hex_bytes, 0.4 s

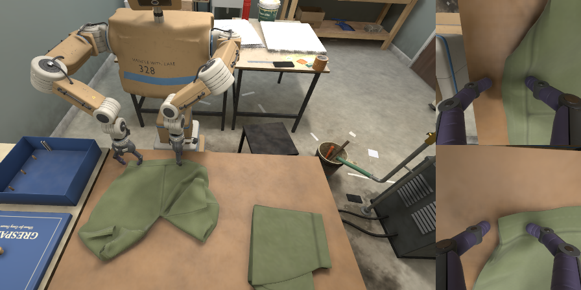R -366 813 585, 0 100 0, 100 0 -2, 49, tips 0 -33 146, 0 32 146. L -144 812 616, 1 100 0, 5 0 -100, 45, tips 0 31 146, 0 -31 146. Base. Camera 1630, 3 75 66, 100 -4 0

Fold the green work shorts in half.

8008018088008008009AB800800800800800800803806810800800800A2E800800800800800800800800800
